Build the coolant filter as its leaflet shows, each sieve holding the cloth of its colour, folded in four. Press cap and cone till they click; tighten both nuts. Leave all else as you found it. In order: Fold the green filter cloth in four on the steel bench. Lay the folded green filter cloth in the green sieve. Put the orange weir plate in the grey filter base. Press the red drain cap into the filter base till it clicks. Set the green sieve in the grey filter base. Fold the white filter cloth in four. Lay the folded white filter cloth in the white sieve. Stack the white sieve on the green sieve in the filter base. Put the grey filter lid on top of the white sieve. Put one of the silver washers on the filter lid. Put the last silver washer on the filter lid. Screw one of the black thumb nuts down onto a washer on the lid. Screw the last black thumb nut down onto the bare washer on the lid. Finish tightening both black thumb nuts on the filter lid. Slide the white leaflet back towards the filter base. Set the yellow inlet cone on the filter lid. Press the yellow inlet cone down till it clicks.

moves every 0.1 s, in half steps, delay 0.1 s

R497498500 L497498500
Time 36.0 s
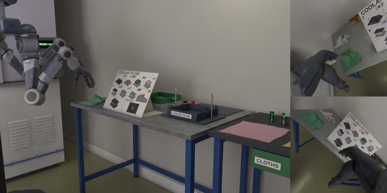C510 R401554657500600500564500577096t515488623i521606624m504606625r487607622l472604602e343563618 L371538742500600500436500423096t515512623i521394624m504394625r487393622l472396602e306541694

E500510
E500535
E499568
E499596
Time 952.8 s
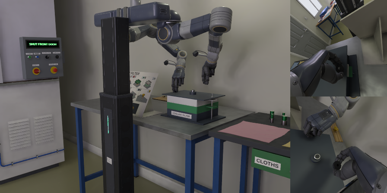C510 R589548649500600500498500600023t515525625i524564626m506564625r490543556l478542551e580469551 L547563674500600499537501593022t514472624i523434625m505436625r490457556l478459551e512464735

L496498502502558501500
L496500502502554501500
L495498503500534500500
L495498503
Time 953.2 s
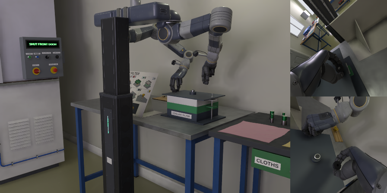C510 R589548648500600500498500600023t515525625i524564626m506564625r490543556l478542551e580469552 L547563674499600500571501571022t514472624i523434625m505436625r490457556l478459551e519468728

Lt506474491i498516494
hold
L496498502500504500500
L496498502500524500500
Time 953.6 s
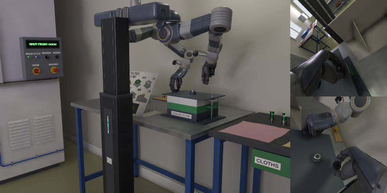C510 R589548648500600500498500600023t515525625i524564626m506564625r490543556l478542551e580468552 L547563674499600500572501569022t514472624i523434625m505436625r490457556l478459551e519468727

L495498503500546500500e520526478
L495498503501556498500
L495498503501558498500
L495498503500558500500
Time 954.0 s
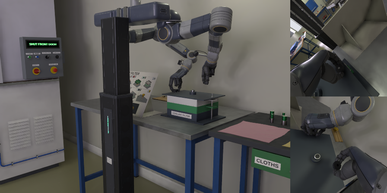C510 R589548648500600500498500600023t515525625i524564626m506564625r490543556l478542551e580468552 L547563674500600500591500540022t514472624i523434625m505436625r490457556l478459551e523472723

L496498505500558500500
L498498503500558500500
L498498503500554500500
L498498503501534498500
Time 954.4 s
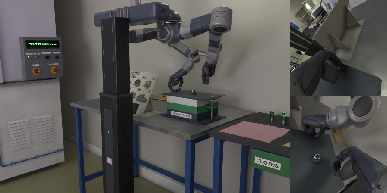C510 R589548648500600500498500600023t515525625i524564626m506564625r490543556l478542551e580468552 L547563674499600499600501493022t515473624i523434625m505437625r490457556l478459551e528472713

L498498503501512498500
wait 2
Lt502486497i499508498m500506498
Lt501500500i500501500m500501500
Lt500501500i500498500m500499500
Lt500502500i500497500m500497500
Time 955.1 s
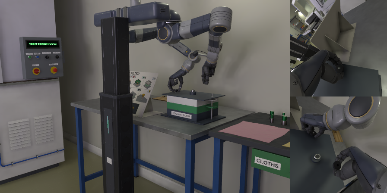C510 R589548648500600500498500600023t515525625i524564626m506564625r490543556l478542551e580468552 L547563674500600500599500488024t515474624i523434625m505436625r490457556l478459551e528472712

Lt501503500i500496500m500496500
Lt501507500i500492500m500491500r500501502l500501501
Lt501508500i500492500m501488499r500503503l501503503
Lt500506500r500502506l501502505
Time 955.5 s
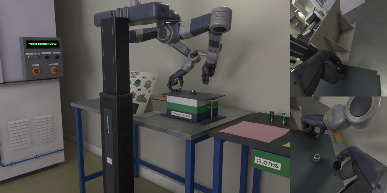C510 R589548649500600500498500600023t515525625i524564626m506564625r490543556l478542551e580468552 L547563675500600500599500488033t515478624i524429625m505431626r490457556l478459551e528471712

Lm501496500r500501504
Lr500500503
Lr500500502l500499503
Lm500501500r500500502
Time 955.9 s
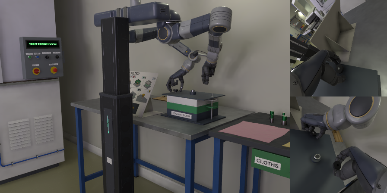C510 R589548649500600500498500600023t515525625i524564626m506564625r490543556l478542551e580469552 L547563674500600500599500488046t515484624i524423625m506422625r490459561l479461556e528471712

Lt500499500r500500502l500500503
Rt504516496 Lr500500502
Lr500500502
L497500500500486500500r500500502
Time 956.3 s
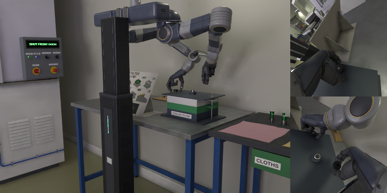C510 R589548649500600500498500600023t515525625i524564626m506564625r490543556l478542551e580469552 L547563674500600500599500488045t515483624i524423625m506423625r490460564l478461559e528471712

L497500500500458500500
L496500502500440500500
L496498502500434500500
Rt501516496 L497498500500434500500
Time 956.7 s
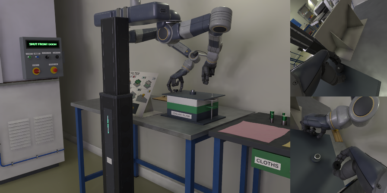C510 R589548648500600500498500600023t516525625i524564626m506563625r490543556l478542551e580469552 L547563674500600500599500515045t515483624i523423625m506423625r490460566l478461559e526472717

L497498500500434500500
L496498499500436500500
L497498500498436499500e465486544
L497500500498434499500
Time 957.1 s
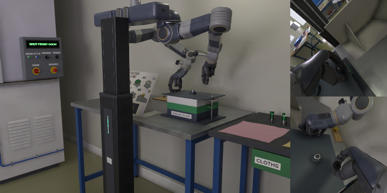C510 R589548649500600500498500600023t516525625i524564626m506563625r490543556l478542551e580469551 L547563674499600500576500566045t515483624i523423625m506423625r490460566l478461559e518471729

L496500502500434500500
L496498502500436500500
L497498500500436500500
L497498500500434500500
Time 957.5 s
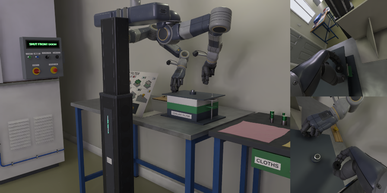C510 R589548649500600500498500600023t516525625i524564626m506563625r490543556l478542551e580469551 L547563675499600500540500592045t515483624i523423625m506423625r490460566l478461559e512469736

L496498499498434499500
L496500499500436497500
L497500500501436498500
L497498500500434500500
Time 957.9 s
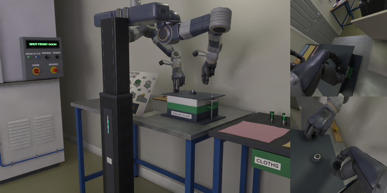C510 R589548649500600500498500600023t516525625i524564626m506563625r490543556l478542551e580469551 L547563674500600500485500599045t515483624i523423625m506423625r490460566l478461559e504461741

L498498499500434500500
L498500499500434500500
L498500499501434498500
L498498499501436498500
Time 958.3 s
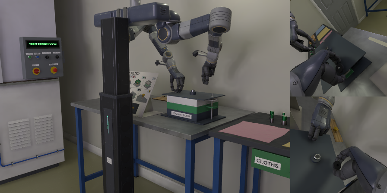C510 R589548649500600500498500600023t516525625i524564626m506563625r490543556l478542551e580469551 L547563674499600500438500579045t515483624i523423625m506423625r490460566l478461559e506451735

L500498500500436497500e528476458
L500498500500434497500e524496473
L498500503501434498500e521514489
L496500502502436501500e519532502
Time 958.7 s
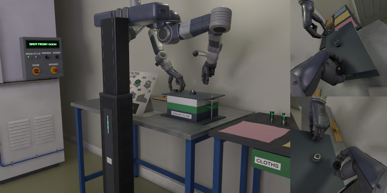C510 R589548648500600500498500600023t516525625i524564626m506563625r490543556l478542551e580469551 L547563674500600499411501545045t515483624i523423625m506423625r490460566l478461559e510448729

L496500502502436501500e516552512
L497500500502434501500e514574521
L497500500503434500500e516586518
L497500500503434500500
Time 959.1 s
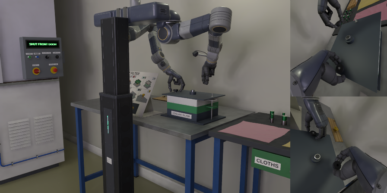C510 R589548649500600500498500600023t516525625i524564626m506563625r490543556l478542551e580469552 L547563674499600499400499497045t515483624i523423625m506423625r490460566l478461559e513459731

L497500500501434498500
L498498499501434498500e534542466
Rt501516496 L498498499500434500500
L500500500500436500500e526538464
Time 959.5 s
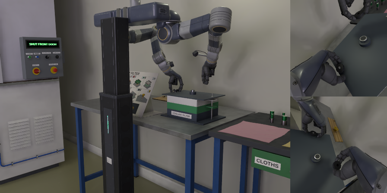C510 R589548649500600500498500600023t516525625i524564626m506563625r490543556l478542551e580469551 L546563675500600499414499449045t515483624i523423625m506423625r490460566l478461559e519473728

L499500502502436501500
L497500500502434501500e521528466
L497500500501434498500e520518465
L498498499501450498500
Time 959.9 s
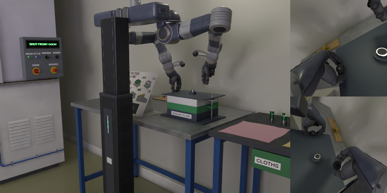C510 R589548649500600500498500600023t515525625i524564626m506564625r490543556l478542551e580469552 L547563675499600499450499413045t515483624i523423625m506423625r490460566l478461559e524480720

L498498499500478500500
hold
L496500502500500500500
hold
